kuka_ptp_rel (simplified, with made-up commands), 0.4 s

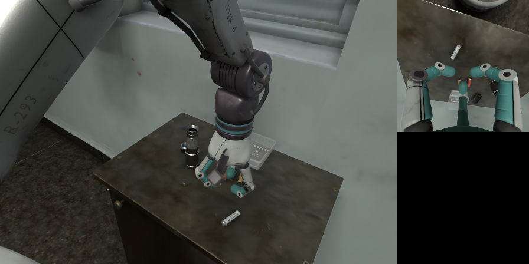R joints 25 40 101 39 -83, 405 -159 690, -1 0 -100, 52 85 0, 26, tips 0 -21 111, 17 10 110, -16 9 110. Torso joints 416. Camera 58 -216 1060, 77 26 -58, 33 -94 2

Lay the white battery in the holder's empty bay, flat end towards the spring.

PTP_REL {A1 1.29, A2 2.72, A3 1.93, A4 -4.75, A5 -0.74}
GRIP(28.4)
SET_thumb({thumb_x 0.0, thumb_y -2.0, thumb_z 2.5})
SET_index({index_x 5.3, index_y 2.0, index_z 3.4})
SET_middle({middle_x -6.0, middle_y 2.9, middle_z 3.2})
